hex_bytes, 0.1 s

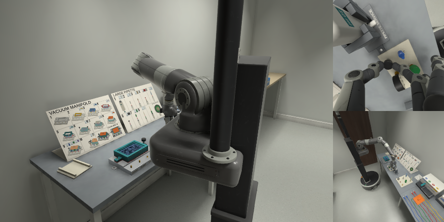R 10 615 1357, 0 100 1, 31 1 -95, 19, tips 0 -23 175, 30 113 166, 0 19 177, -30 108 170. Base. Camera 1467, 0 34 94, 100 1 0

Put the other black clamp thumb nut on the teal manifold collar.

800800800800800800F888008008008007E0811800800800800800800800800800
